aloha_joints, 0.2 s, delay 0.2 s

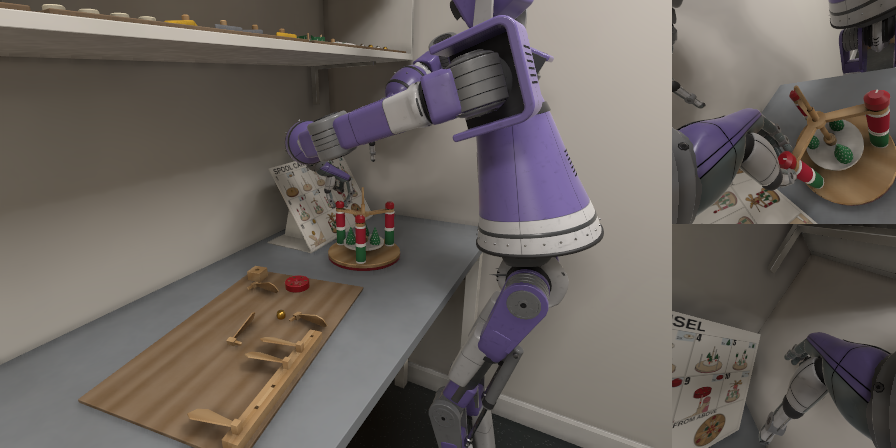R joints -51 141 43 120 46 -96 135, 490 -285 291, 27 -32 -91, 58 -70 42, 96, tips 15 -12 123, 21 106 124, 4 106 125, -13 107 122. L joints 83 8 -83 51 111 -80 -92, 471 -46 157, 1 -3 -100, 62 79 -2, 24, tips 15 -27 124, 24 -65 125, 6 -66 125, -10 -43 56. Torso joints 520. Base. Camera -171 945 501, 52 -79 -33, -84 -54 -4
[1.457, 0.133, -1.441, 0.882, 1.940, -1.393, -1.602, 0.25, 0.015, -0.027, 0.124, 0.024, -0.065, 0.125, 0.006, -0.066, 0.125, -0.010, -0.043, 0.056, -0.899, 2.468, 0.745, 2.087, 0.795, -1.668, 2.361, 1.00, 0.015, -0.012, 0.123, 0.021, 0.106, 0.124, 0.004, 0.106, 0.125, -0.013, 0.107, 0.122, 0.520, 0.000, 0.000, 0.000]

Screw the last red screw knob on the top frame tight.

[1.461, 0.403, -1.554, 1.392, 1.708, -0.851, -0.680, 0.29, 0.015, -0.025, 0.124, 0.024, -0.068, 0.125, 0.006, -0.068, 0.125, -0.010, -0.043, 0.057, -0.901, 2.467, 0.744, 2.085, 0.794, -1.665, 2.361, 1.00, 0.015, -0.012, 0.123, 0.021, 0.106, 0.124, 0.004, 0.106, 0.125, -0.013, 0.107, 0.122, 0.521, 0.000, 0.000, 0.000]
